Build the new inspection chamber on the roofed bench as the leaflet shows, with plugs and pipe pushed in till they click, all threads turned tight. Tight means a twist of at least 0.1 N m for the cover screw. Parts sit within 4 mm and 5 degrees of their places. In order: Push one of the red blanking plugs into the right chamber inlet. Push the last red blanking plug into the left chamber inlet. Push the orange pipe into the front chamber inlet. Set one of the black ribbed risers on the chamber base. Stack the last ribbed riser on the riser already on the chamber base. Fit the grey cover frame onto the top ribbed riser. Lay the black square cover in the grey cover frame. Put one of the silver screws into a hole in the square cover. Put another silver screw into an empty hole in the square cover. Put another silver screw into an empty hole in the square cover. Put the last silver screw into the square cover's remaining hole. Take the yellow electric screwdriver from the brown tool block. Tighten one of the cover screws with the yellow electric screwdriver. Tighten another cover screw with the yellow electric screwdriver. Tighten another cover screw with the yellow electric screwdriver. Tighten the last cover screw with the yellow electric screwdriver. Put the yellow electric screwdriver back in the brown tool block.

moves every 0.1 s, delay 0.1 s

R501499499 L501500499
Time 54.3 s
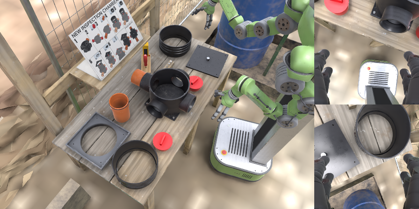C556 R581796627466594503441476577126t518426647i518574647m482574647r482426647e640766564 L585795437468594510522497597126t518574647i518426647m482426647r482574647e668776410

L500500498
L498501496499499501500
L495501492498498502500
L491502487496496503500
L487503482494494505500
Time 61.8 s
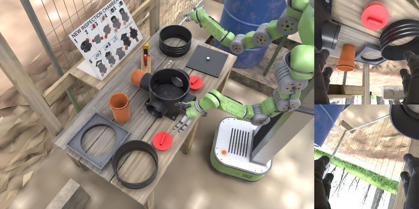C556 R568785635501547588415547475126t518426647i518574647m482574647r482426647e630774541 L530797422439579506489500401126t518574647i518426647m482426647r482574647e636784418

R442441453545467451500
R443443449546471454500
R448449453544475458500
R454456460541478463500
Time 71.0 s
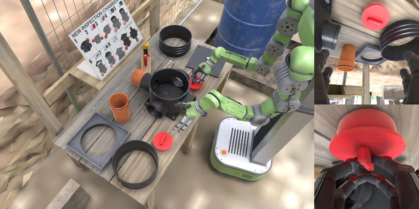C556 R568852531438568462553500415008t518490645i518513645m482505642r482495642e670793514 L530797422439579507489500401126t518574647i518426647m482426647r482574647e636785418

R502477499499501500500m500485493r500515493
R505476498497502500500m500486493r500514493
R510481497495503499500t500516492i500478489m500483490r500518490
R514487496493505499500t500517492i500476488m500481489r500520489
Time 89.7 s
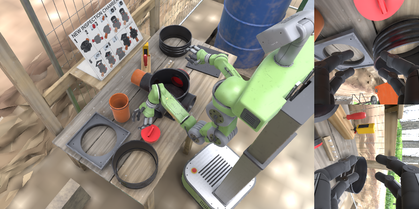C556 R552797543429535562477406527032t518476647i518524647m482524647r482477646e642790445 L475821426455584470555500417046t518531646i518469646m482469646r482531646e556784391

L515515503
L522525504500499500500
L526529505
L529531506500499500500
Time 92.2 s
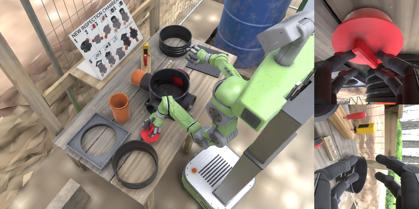C556 R552797544429535562477406527032t518476647i518524647m482524647r482477646e642790445 L488852427455584469557500418030t518522646i518476646m482477646r482524646e563788386

Lt500495500i500511500m500510500r500489500
Lt500495500i500504500m500504500r500494500
Li500499500m500504500r500493499
L500501500t500486494i500521491m500519491r500477490
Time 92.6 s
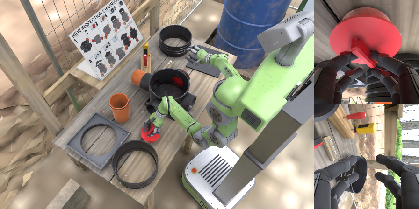C556 R552797543429535562477406527032t518476647i518524647m482524647r482477646e642790445 L488852427455584469557500418016t518514647i518482647m482487646r482518648e563788386

Lt500473484i500541475m500537476r500459474
Lt500467477i500550462m500542466r500456466
Lt500473483i500542472m500530478r500469479
L500498500t499480489i500534481m500522486r500478487
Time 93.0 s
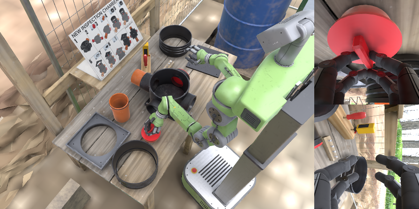C556 R552797544429535562477406527032t518476647i518524647m482524647r482477646e642790445 L488852427455584469557500418008t519509645i518485645m482497642r482507644e563788386

L500491500t499479488i500535480m500524484r500473482
L500482499t499480489i500534481m500523485r500474483
L500476499502500499500t499483491i500529485m500518489r500479487
L499474499503499498500t499482490i500531484m500520488r500477486
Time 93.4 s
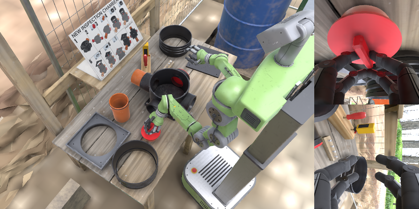C556 R552797544429535562477406527032t518476647i518524647m482524647r482477646e642790445 L488847427455584469557500418008t519510645i518485645m482497642r482507644e563788386

L496478499505498496500t499479488i500534480m500523485r500473482
L495484498507498493500t499476485i500538476m500527481r500470478
L494488498509498491500t499474485i500540475m500529480r500468477
L493489498509497491500
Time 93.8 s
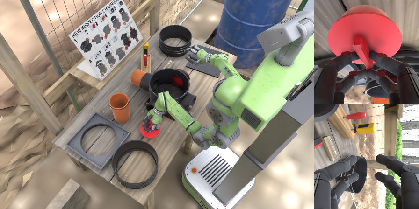C556 R552797543429535562477406527032t518476647i518524647m482524647r482477646e642790445 L487840427463589476559503419008t519510645i518486645m482497642r482507644e562787386

L493490497509497491500t499474484i501540474m500529479
L493490497510497491500
L494489497510497491500t499475485i501539475m500528480
L494490498509497491500
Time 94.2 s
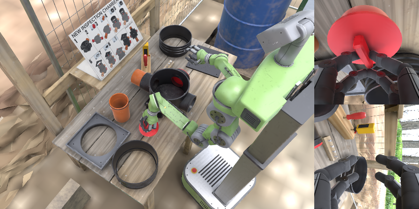C556 R552797543429535562477406527032t518476647i518524647m482524647r482477646e642790445 L484836427476596487563505422008t519510645i518486645m482497642r482507644e559785386

L494490498509498491500
L494491498509498492500
L496493498507498493500
L497495498505499495500
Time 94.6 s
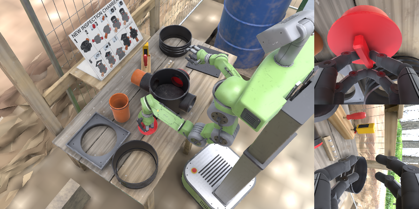C556 R552797543429535562477406527032t518476647i518524647m482524647r482477646e642790445 L482832426488599499566507425008t519510645i518486645m482497642r482507644e555783387

hold
L500498499
hold
hold
L501502502503499498500
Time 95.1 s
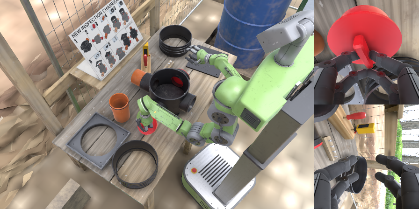C556 R552797543429535562477406527032t518476647i518524647m482524647r482477646e642790445 L481832426491600502567507426008t519510645i518486645m482497642r482507644e553782388

L502504504507499496500
L502507506511500494500
L502509508513500492500i501539475
L502510509515500491500i501539476
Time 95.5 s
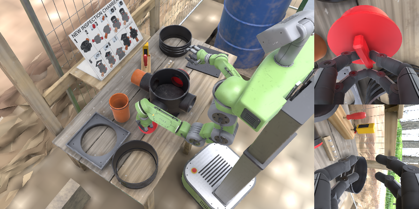C556 R552797543429535562477406527032t518476647i518524647m482524647r482477646e642790445 L482834429498599513568511427008t519510645i518486645m482497642r482507644e552782387

L502510509517499491500i501539476
L502511510518499491500i501539475
L502512510517500490500i501539475
L502511510517500490500i502539476
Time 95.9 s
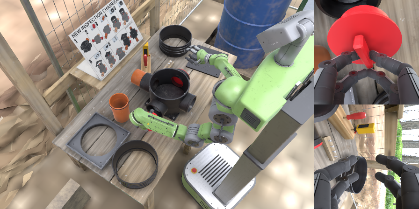C556 R552797543429535562477406527032t518476647i518524647m482524647r482477646e642790445 L483839433511593536570518431008t519510645i518486645m482497642r482507644e549783386

L502511510517499490500i502539476
L503512510517499491500i502539476
L502512510517500491500i502539476
L502512510518500490500i502539476
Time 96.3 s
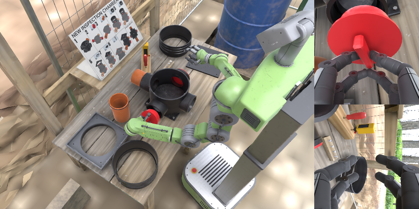C556 R552797543429535562477406527032t518476647i518524647m482524647r482477646e642790445 L484844439523579557573524436008t519510645i518486645m482497642r482507644e544783385

L502511510517499490500i502539476
L503511509515499492500i502539476
L503510508513500493500i502539476
L502507506510500495500i502539476
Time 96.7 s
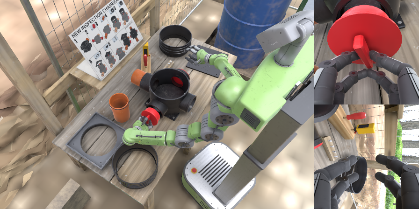C556 R552797543429535562477406527032t518476647i518524647m482524647r482477646e642790445 L485848443533560573577527443008t519510645i518486645m482497642r482507644e536783385

L501504504507500496500i502539476
Lt499477487i502536479m500525483r500471481
Lt499481490i502530484m500520488r500477486
L502499500t499483491i502528485m500518489r500479487
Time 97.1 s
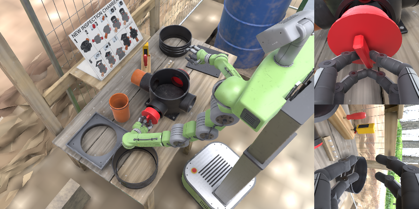C556 R552797543429535562477406527032t518476647i518524647m482524647r482477646e642790444 L485850445536552578578528445008t519510645i518486645m482497642r482507644e530781385

Li503528485
Li503528485
L503499503500499500500t499481491i503529485m500519489r500478487
L506499506t499481490i503529484m500519488r500477486
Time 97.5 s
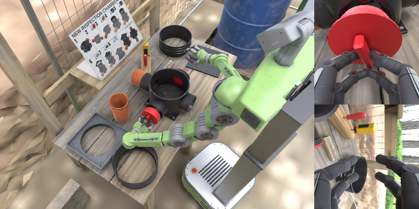C556 R552797543429535562477406527032t518476647i518524647m482524647r482477646e642790444 L485850445536552578579528445009t519510645i518486645m482497642r482507644e530781385

L508499509501499500500i503529484
L508498510i503529485m500519489r500478487
L507499509i503528485
L506499508t499480489i503530484m500520488r500476485
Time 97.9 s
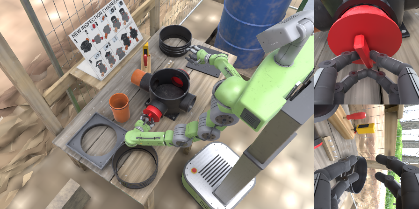C556 R552797543429535562477406527032t518476647i518524647m482524647r482477646e642790444 L488850449535552578579529446009t519510645i518486645m482497642r482507644e533782386

Lt499477487i503534480m500523484r500473482
Lt499475485i503537477m500527481r500470479
Lt499474484i503538476m500528480r500468478
Li503538476
L501499501i503538476
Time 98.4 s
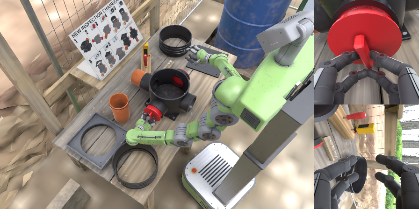C556 R552797543429535562477406527032t518476647i518524647m482524647r482477646e642790444 L489850451535552578579528446008t519510645i518486645m482497642r482507644e535783386

L504499505i503538476r500468477
L507499510t499474484i503539475
L509499512i503539475m500529479
L509498511i503539475
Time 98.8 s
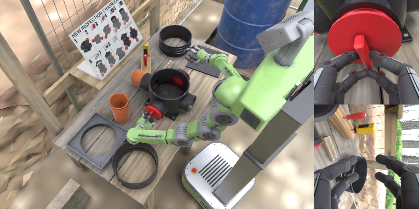C556 R552797543429535562477406527032t518476647i518524647m482524647r482477646e642790444 L491850453535552578579528446008t519510645i518486645m482497642r482507644e535783387

L507498509i503539475
L506499508i503539475
L507499510t499473483i503539474r500467476
L509499512
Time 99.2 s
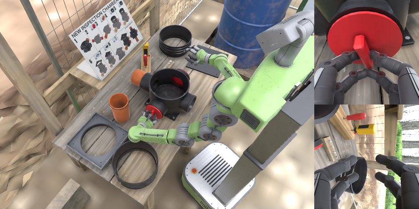C556 R551797543429535562477406526032t518476647i518524647m482524647r482477646e642790444 L492850455534552578579528446008t519510645i518486645m482497642r482507644e538784388

Lt500472483i500540473m500530478r500466475
Lt500471481i500542471m500532475r500465473
Lt499470481i500543470m500533474r500464472
hold
